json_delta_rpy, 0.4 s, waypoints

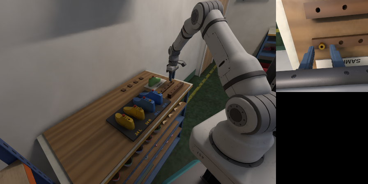R -162 -590 66, 0 0 -100, 94 35 0, 34. Base. Camera 462 78 589, -34 -74 -58, -88 47 -8

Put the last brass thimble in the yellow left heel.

{"arm": {"position": {"x": -0.3, "y": 0.0, "z": -16.5}}, "base": {"forward": -0.1, "left": 0.0, "turn_left": 0.0}}
